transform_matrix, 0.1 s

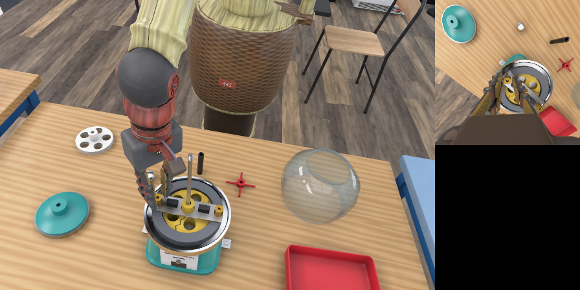R 723 -29 887, 1 0 -100, -79 61 0, 24. Base. Camera 1051 134 1422, -68 -11 -73, -26 96 9
matrix: -0.615 -0.789 0.007 0.723 -0.789 0.615 0.004 -0.029 -0.008 -0.003 -1.000 0.887; gripper: 0.024
base: 0.000 0.000 0.000

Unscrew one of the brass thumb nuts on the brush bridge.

matrix: -0.911 -0.412 0.006 0.723 -0.412 0.911 0.000 -0.029 -0.005 -0.003 -1.000 0.886; gripper: 0.008
